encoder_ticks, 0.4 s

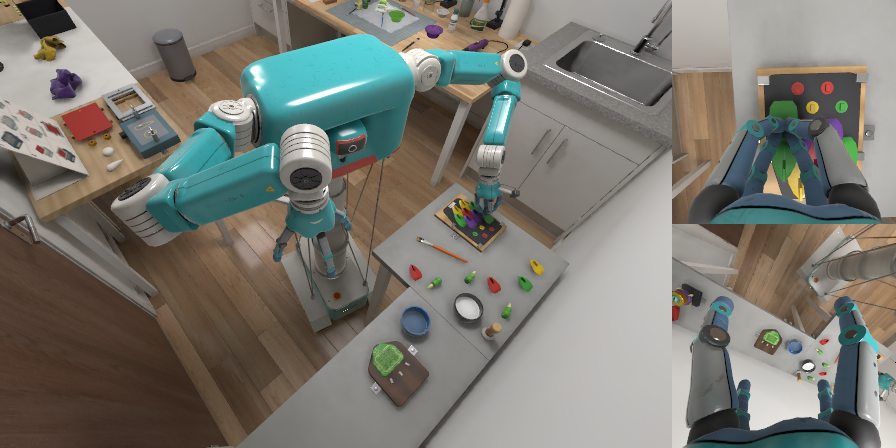R joints 91 60 -49 102 109 -115 -23, 411 -233 438, 0 0 -100, 0 100 0, 126, tips 0 -73 123, 72 0 123, 0 72 123, -72 0 123. L joints 15 82 -47 124 -139 58 25, 361 431 54, 37 8 -92, 79 -55 27, 4, tips 0 8 122, 6 0 123, 0 -10 124, -9 0 124. Torso joints 559. Base. Camera 703 -340 965, -49 26 -83, 46 89 1
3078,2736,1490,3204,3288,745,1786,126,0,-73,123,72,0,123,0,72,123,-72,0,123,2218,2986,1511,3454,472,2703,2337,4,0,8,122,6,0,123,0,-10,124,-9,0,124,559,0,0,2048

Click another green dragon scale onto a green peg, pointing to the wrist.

3078,2735,1489,3203,3288,745,1785,126,0,-73,123,72,0,123,0,72,123,-72,0,123,2221,2985,1511,3449,476,2702,2332,2,0,11,122,10,0,122,0,-9,121,-8,0,122,559,0,0,2048
